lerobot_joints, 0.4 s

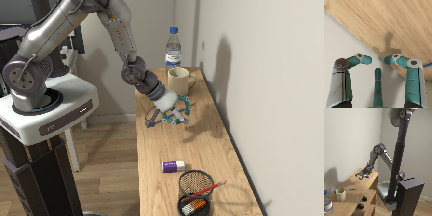R joints -39 37 129 -27 -108, 406 277 1127, 52 41 -75, -78 59 -21, 27, tips 0 -20 112, 18 10 111, -18 10 111. Torso joints 843. Camera 798 -318 1679, -52 63 -58, 77 63 0
{"j1.pos": -38.5, "j2.pos": 37.2, "j3.pos": 128.7, "j4.pos": -27.1, "j5.pos": -108.4, "grip.pos": 23, "thumb_x.pos": 0.0, "thumb_y.pos": -20.5, "thumb_z.pos": 111.5, "index_x.pos": 17.6, "index_y.pos": 10.2, "index_z.pos": 111.4, "middle_x.pos": -17.6, "middle_y.pos": 10.2, "middle_z.pos": 111.4, "t1.pos": 843.1}

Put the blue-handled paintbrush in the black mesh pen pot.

{"j1.pos": -50.5, "j2.pos": 42.7, "j3.pos": 104.4, "j4.pos": 15.4, "j5.pos": -110.9, "grip.pos": 23, "thumb_x.pos": 0.0, "thumb_y.pos": -20.6, "thumb_z.pos": 111.5, "index_x.pos": 17.5, "index_y.pos": 10.5, "index_z.pos": 111.4, "middle_x.pos": -17.5, "middle_y.pos": 10.5, "middle_z.pos": 111.3, "t1.pos": 843.1}
